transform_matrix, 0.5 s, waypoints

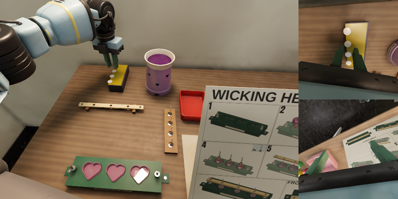R 302 -407 310, 0 0 -100, 0 100 0, 110. L 686 322 79, 1 -1 -100, -8 -100 0, 24. Base. Head 16 48. Camera 211 21 451, 64 18 -74, 27 -96 0
right matrix: -1.000 0.001 0.003 0.302 0.001 1.000 0.000 -0.407 -0.003 0.000 -1.000 0.310; gripper: 0.110
left matrix: 0.997 -0.083 0.006 0.686 -0.083 -0.997 -0.005 0.322 0.007 0.005 -1.000 0.079; gripper: 0.024
base: 0.000 0.000 0.000
head: 0.277 0.837

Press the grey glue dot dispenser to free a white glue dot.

right matrix: -1.000 0.001 0.002 0.302 0.001 1.000 0.000 -0.407 -0.002 0.000 -1.000 0.310
left matrix: 0.997 -0.081 0.015 0.695 -0.081 -0.997 -0.001 0.323 0.015 -0.001 -1.000 0.076
